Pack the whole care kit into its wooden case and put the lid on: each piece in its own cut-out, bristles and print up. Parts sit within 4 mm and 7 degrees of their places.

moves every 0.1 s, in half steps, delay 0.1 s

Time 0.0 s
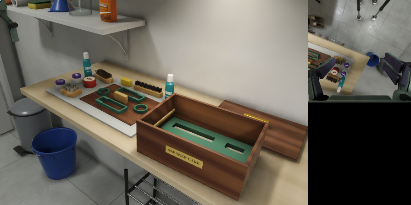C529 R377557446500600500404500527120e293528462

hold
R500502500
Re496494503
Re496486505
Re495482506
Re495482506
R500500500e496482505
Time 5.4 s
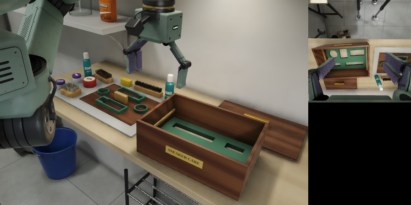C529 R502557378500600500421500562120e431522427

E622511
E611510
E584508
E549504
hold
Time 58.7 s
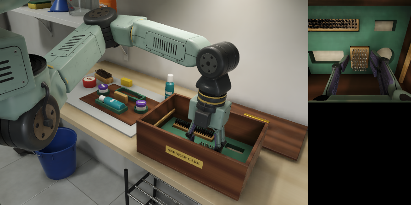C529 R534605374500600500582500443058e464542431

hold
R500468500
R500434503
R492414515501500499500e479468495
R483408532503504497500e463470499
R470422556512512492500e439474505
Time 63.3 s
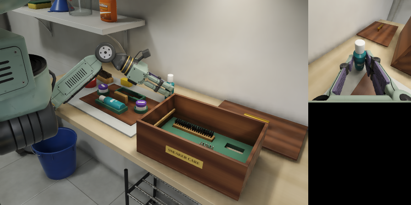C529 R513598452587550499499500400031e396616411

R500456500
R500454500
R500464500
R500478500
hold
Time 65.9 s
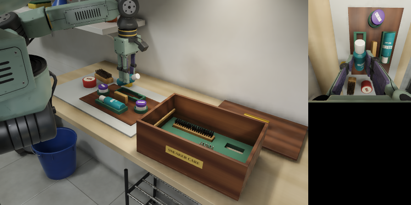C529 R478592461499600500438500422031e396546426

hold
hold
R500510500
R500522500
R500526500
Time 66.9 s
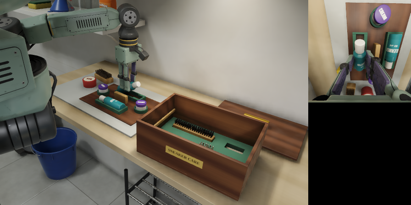C529 R479599460499600501438500422031e396550427

R503522497
R501522499
R500522500
R500522500
R500518500
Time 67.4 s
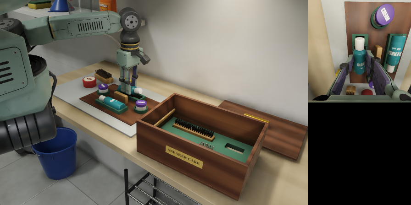C529 R479602460498600502438500422031e396551427

hold
hold
R499510501497500497510
R499510501497500497509
hold
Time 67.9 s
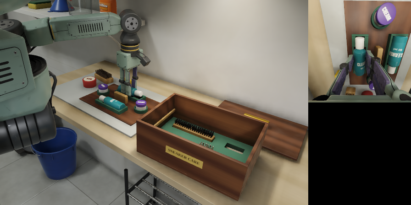C529 R479604460499600501438500422034e396551427

hold
R499500499
hold
hold
R500476503
R500452508500500503500
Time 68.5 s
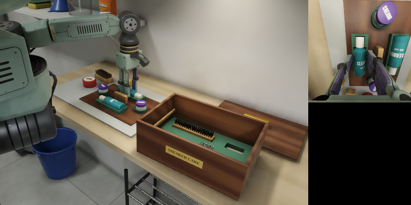C529 R479604460499600500438500422040e396552427

R497446532505496509500
R495454556511494515500
R493470566515492519500
R493484566516492520500
R495492562514494517500
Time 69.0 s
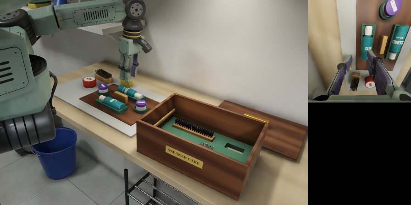C529 R478593470490599507441499419040e403543429

R492496554511496512500
R493502539
R496508528503498503500
R498508515
hold
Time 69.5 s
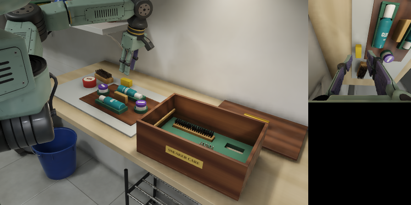C529 R476592483480597513445500417040e411541431

hold
hold
R496520501500502500500
R493540504
R491548505500502500500
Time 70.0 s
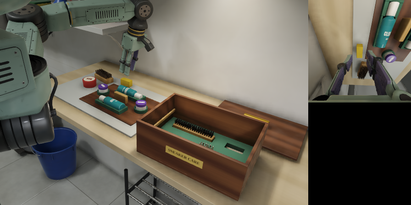C529 R476594484480597513444500417040e410541431

R493540507
R493532504
R494524503
hold
R500502500
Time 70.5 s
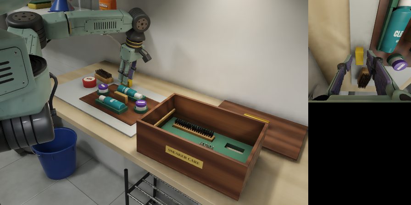C529 R474604485480597514443500418040e408546431

hold
hold
R500500500500500500460
hold
hold
hold
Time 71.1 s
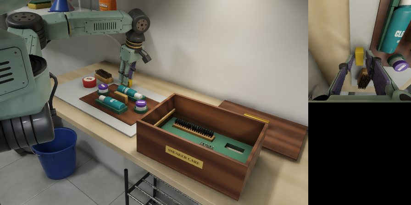C529 R474605485480597514443500418031e408546432

hold
hold
hold
hold
hold
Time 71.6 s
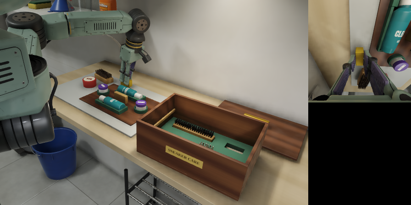C529 R474605485480597514443500418021e408546432

hold
R500488500
R500466500
R500452500
R500456500
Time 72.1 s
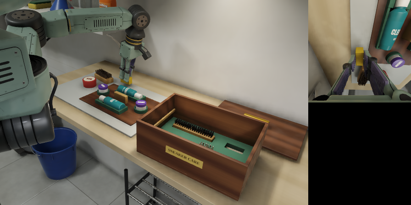C529 R474600485480597514443500418020e408545431

R500470500
hold
hold
hold
hold
R519478485
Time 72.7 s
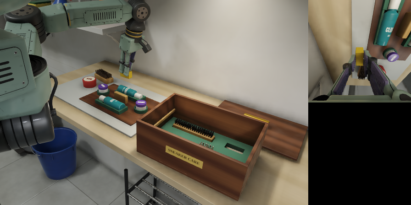C529 R474595485480597514443500418020e409542430

R541458468
R558450448
R567454435
R569462425
R569470419501500501500
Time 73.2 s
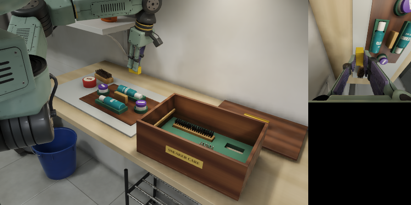C529 R486585475480597514443500418020e416536431

R568480418
R568486415500500503500
R568490412
R568490412501500501500
R565490415501498501500
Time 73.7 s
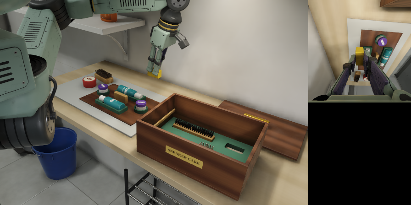C529 R505579451478596515443500418020e429530431

R568492412501498501500
R567492416500500503500
R567490413500500503500
R565490415501500501500
R568492412503500503500
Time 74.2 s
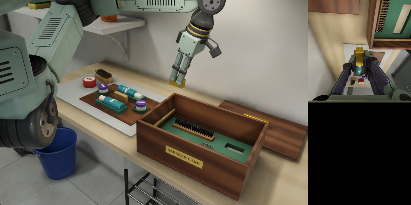C529 R523577428475595516444500417020e449526428

R568492412
R567492413501500501500
R565492415501500501500
R567494413
R567504413501500501500
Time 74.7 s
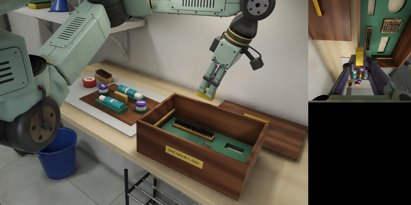C529 R542575404472594518444500417020e473524420

R562518417
R554546428
R543570444
R525578468
R510574488
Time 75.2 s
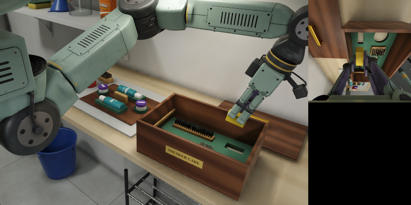C529 R558584383471594519444500417020e494529409

R501560499
R500538500
R499520501500500500500
R500508500
R500502500
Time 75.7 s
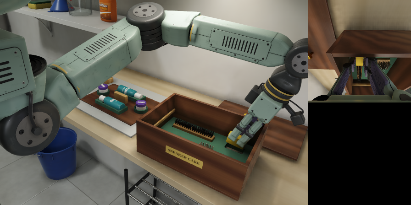C529 R559597381472594519444500417020e496535410

hold
hold
R500506500
R500514500
R500516500
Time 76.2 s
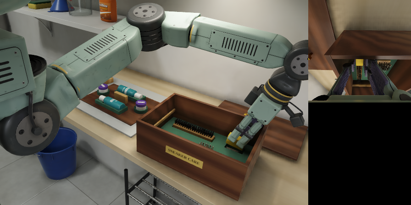C529 R559599381472594519444500417020e496536410

R500514500
R501508499
hold
R500502500495500491500
R496508504489500483500
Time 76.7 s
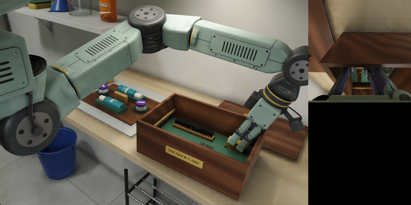C529 R560601381472594519444500417020e497537410

R496512504491500487500
R499514501
R500508500
hold
R499500501
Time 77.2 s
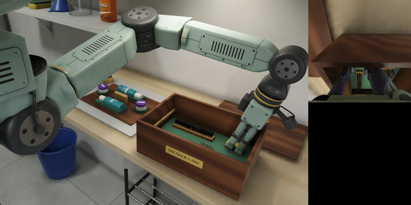C529 R559604382479597514444500417020e492538415

hold
R500500500500500500510
hold
hold
hold
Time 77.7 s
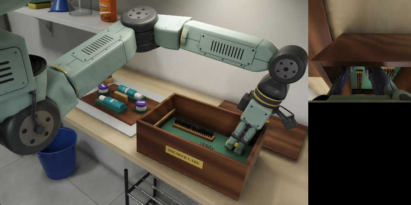C529 R559604382479597514444500417028e492538415

hold
hold
R500468500
R500434500
R500408500
R494402505
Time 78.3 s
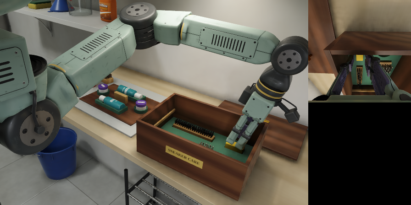C529 R559597382480597514444500417030e491535414

R468416524500506500500
R439442546500512500500
R423470558499518501500
R417488564500522503500
R414496566501524501500
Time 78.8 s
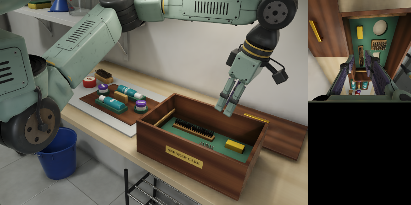C529 R547578390482597515437500422030e477526419

R414496566501526501500
R414496566500528503500
R414496566499530501500
R413496568499534501500
R411496566500534503500
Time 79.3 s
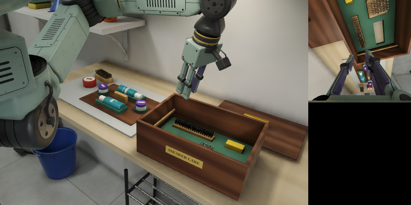C529 R524576408486597520419501441030e448527429

R414496566500534503500
R416496565500536500500e384512493
R414496566500536500500e382512484
R414494563501536501500e388512476
R414496566500536503500e389512466
